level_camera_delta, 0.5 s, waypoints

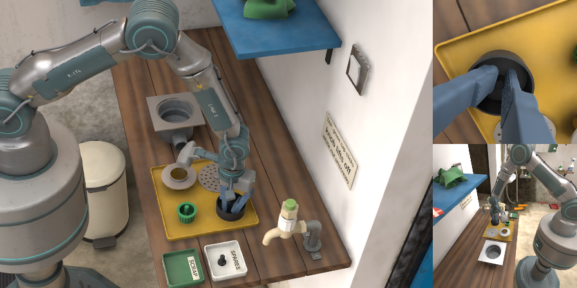R 96 1335 1094, 0 100 0, -94 0 35, 11. Camera 2176, 3 71 71, 100 -5 0

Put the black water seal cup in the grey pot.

R500486500500500500489
